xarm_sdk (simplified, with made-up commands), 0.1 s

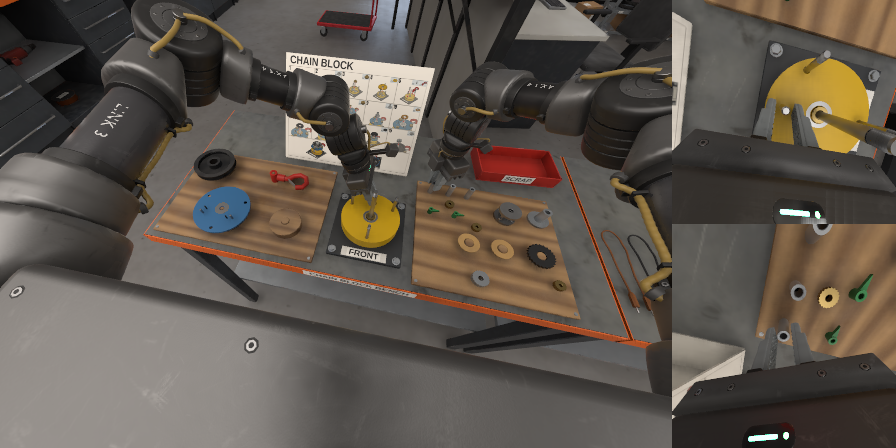R 639 -186 41, 0 0 -100, -88 -47 0, 21. L 537 -9 58, -2 -41 -91, -100 3 1, 24. Base. Camera 117 13 587, 51 10 -86, 19 -98 0
right.set_servo_cartesian([638.7, -185.8, 41.0, -179.9, -0.1, -61.8])
right.set_gripper_position(161)
left.set_servo_cartesian([537.3, -8.6, 58.3, 179.5, -24.0, -91.3])
left.set_gripper_position(182)
base.move(0.0, 0.0, 0.0)

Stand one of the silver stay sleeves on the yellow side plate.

right.set_servo_cartesian([638.4, -184.9, 40.5, -179.9, -0.1, -61.5])
right.set_gripper_position(56)
left.set_servo_cartesian([537.5, -8.5, 58.2, 179.5, -24.0, -91.3])
